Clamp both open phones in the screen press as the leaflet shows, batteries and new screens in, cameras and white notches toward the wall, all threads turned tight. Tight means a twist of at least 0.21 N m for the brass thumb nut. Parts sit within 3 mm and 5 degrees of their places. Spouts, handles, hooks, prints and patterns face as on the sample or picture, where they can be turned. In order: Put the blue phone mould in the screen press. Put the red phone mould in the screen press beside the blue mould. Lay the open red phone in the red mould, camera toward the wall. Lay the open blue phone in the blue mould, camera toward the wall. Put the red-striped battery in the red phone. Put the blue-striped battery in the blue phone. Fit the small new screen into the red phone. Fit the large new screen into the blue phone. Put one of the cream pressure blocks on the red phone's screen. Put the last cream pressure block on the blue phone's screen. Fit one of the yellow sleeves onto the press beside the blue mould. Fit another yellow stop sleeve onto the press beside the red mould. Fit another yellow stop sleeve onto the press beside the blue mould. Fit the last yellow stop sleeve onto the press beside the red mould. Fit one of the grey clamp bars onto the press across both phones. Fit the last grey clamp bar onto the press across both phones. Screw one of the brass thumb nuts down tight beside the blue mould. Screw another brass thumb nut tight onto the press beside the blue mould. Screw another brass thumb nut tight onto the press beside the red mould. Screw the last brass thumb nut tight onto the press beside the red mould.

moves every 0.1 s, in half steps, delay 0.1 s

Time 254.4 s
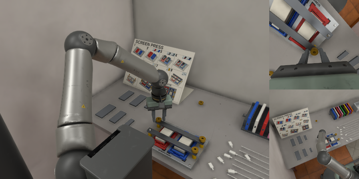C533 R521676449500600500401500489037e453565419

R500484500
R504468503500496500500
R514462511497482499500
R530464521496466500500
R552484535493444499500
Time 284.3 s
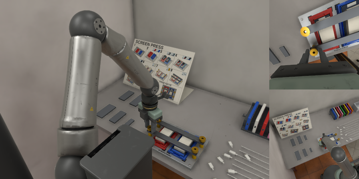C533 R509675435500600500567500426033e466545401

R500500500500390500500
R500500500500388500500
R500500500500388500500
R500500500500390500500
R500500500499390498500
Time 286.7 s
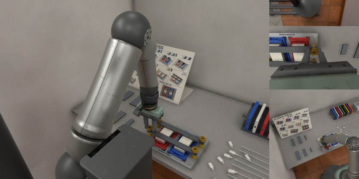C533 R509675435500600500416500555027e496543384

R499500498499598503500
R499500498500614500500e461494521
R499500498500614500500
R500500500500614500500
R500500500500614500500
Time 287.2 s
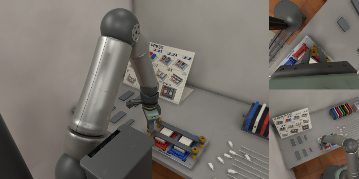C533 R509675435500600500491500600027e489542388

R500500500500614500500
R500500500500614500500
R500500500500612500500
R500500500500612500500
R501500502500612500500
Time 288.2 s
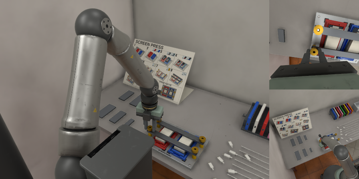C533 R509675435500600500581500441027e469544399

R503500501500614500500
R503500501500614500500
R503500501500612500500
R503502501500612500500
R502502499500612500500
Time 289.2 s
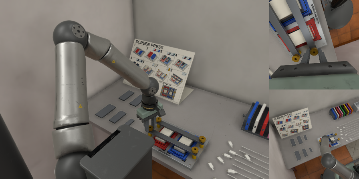C533 R509675435500600500414500449028e449554410

hold
R502502499499500498504
hold
hold
R502502499500538500500
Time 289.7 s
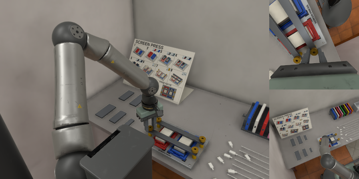C533 R509675435500600500412500453027e448555411

R502502499500570500500
R501500502500550500500
R501500502500518500504
hold
hold
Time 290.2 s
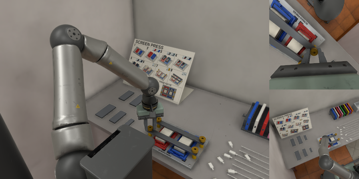C533 R509676435499600500401499485026e445557413

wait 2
R501500502499540498500
R501500502499574498500
R501502502502554499504
R502502499502520499500
hold
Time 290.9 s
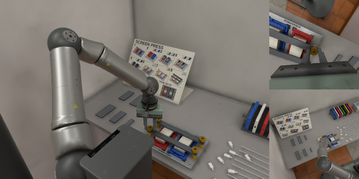C533 R509675435500600500402500519027e442560414

hold
hold
hold
R501502497500500500510
R501502497500500500507
R500500500
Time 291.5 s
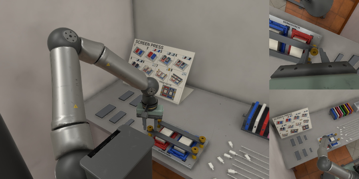C533 R509676435500600501402500521037e442560414

hold
R500492500
R500480500
R500456500
R500426500e476472469
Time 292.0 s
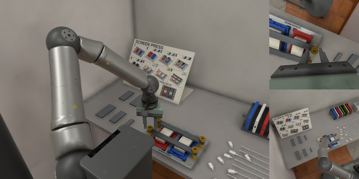C533 R509672435500600500402500521034e442559413

R500404500e474464459
R498396501
R500400500498500501536
R500414500
R500436500
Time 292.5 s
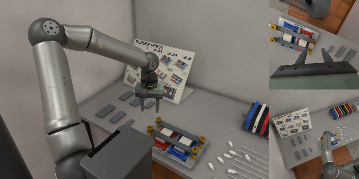C533 R509646435500600500402500521067e436549402

R500460500
R500480500
R500492500
hold
hold
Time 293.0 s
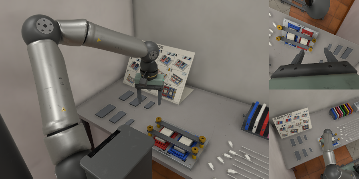C533 R509638435500600500402500521070e435545397

hold
hold
hold
hold
hold
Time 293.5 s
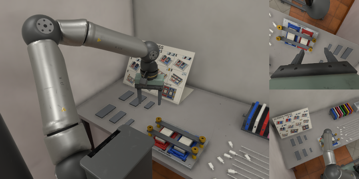C533 R509638435500600500402500521070e435545397

hold
hold
hold
hold
hold
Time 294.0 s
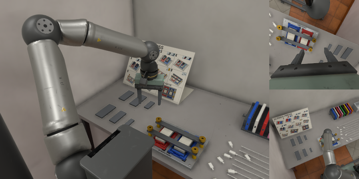C533 R509638435500600500402500521070e435545397

done
